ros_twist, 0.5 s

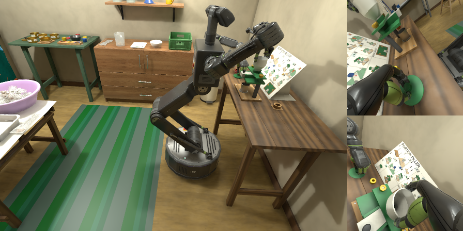R 372 3 1060, 1 0 -100, 87 50 1, 77, tips 15 2 125, 24 94 126, 6 94 125, -10 43 55, -22 42 51. L 350 290 831, 0 0 -100, -25 97 0, 16, tips 15 -31 124, 24 -64 126, 6 -61 125, -10 -40 64, -21 -39 57. Base. Camera -157 -1244 1476, -2 80 -60, 100 5 3

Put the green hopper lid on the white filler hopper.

right_twist: {linear: {x: 0.002, y: 0.000, z: 0.003}, angular: {x: 0.00, y: 0.00, z: 0.00}}
right_gripper: {position: 0.088}
right_thumb: {thumb_x: -0.003, thumb_y: -0.045, thumb_z: -0.002}
right_index: {index_x: 0.002, index_y: 0.027, index_z: -0.002}
right_middle: {middle_x: 0.000, middle_y: 0.029, middle_z: 0.000}
right_ring: {ring_x: 0.000, ring_y: 0.000, ring_z: 0.000}
right_little: {little_x: 0.000, little_y: 0.000, little_z: 0.000}
left_twist: {linear: {x: 0.000, y: -0.002, z: 0.053}, angular: {x: 0.00, y: 0.00, z: 0.00}}
left_gripper: {position: 0.001}
left_thumb: {thumb_x: 0.000, thumb_y: -0.008, thumb_z: -0.003}
left_index: {index_x: 0.000, index_y: 0.003, index_z: -0.002}
left_middle: {middle_x: 0.000, middle_y: 0.004, middle_z: -0.001}
left_ring: {ring_x: 0.000, ring_y: 0.001, ring_z: -0.008}
left_little: {little_x: 0.000, little_y: -0.001, little_z: -0.007}
cmd_vel: {linear: {x: 0.000, y: 0.000}, angular: {z: 0.000}}
